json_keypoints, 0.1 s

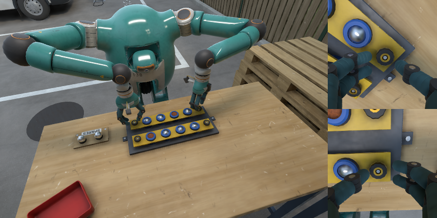R 375 -113 925, 0 -1 -100, 3 -100 1, 32, tips 0 -27 145, 12 22 146, -12 22 146. L 370 202 924, 0 0 -100, -61 79 0, 32, tips 0 27 145, 12 -22 146, -12 -22 146. Base. Camera 924 -73 1493, -70 14 -70, 24 97 -5
{"right": {"points": [374.9, -111.8, 1044.7, 374.3, -86.8, 924.5, 375.8, -139.0, 925.0], "thumb": [0.0, -27.1, 145.2], "index": [11.5, 22.2, 146.1], "middle": [-11.5, 22.2, 146.1]}, "left": {"points": [370.5, 201.4, 1043.7, 354.5, 222.3, 923.7, 386.4, 181.3, 923.6], "thumb": [0.0, 26.5, 145.2], "index": [11.5, -22.5, 146.1], "middle": [-11.5, -22.5, 146.1]}, "base": [0.0, 0.0, 0.000]}

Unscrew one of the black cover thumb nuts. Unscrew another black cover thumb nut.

{"right": {"points": [374.6, -112.4, 1044.7, 374.1, -87.3, 924.5, 375.7, -139.7, 925.0], "thumb": [0.0, -25.7, 146.0], "index": [11.5, 24.8, 147.0], "middle": [-11.5, 24.8, 147.0]}, "left": {"points": [370.3, 201.2, 1043.3, 353.8, 222.6, 923.4, 386.6, 180.7, 923.2], "thumb": [0.0, 26.3, 146.0], "index": [11.5, -25.0, 146.9], "middle": [-11.5, -25.0, 146.9]}, "base": [0.1, 0.0, 0.000]}
